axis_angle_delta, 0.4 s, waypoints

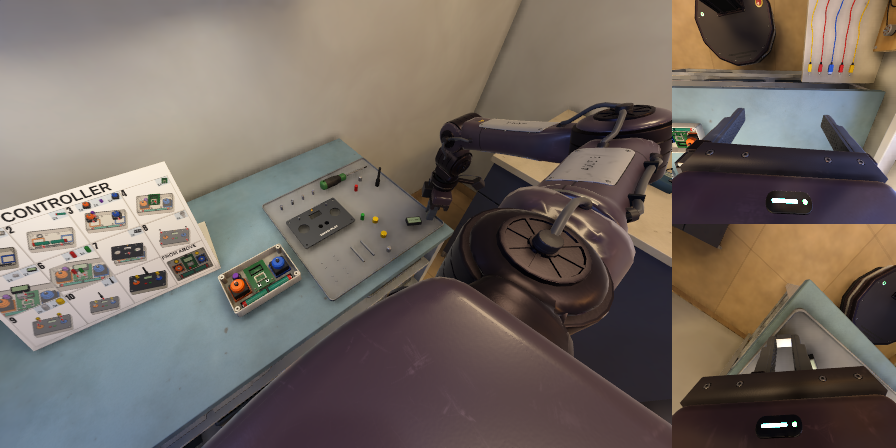R 272 -647 24, 0 0 -100, -57 82 0, 21. L 337 278 233, 0 0 -100, 24 97 0, 110. Base. Head -46 52. Camera 106 -55 651, 43 -45 -78, -72 -70 0

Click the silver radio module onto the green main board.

right position: -0.1 0.2 3.1; rotation: 0.35 0.28 0.90 0.6; gripper: 0.0
left position: 0.0 0.0 0.0
base: 0.0 0.0 0.0
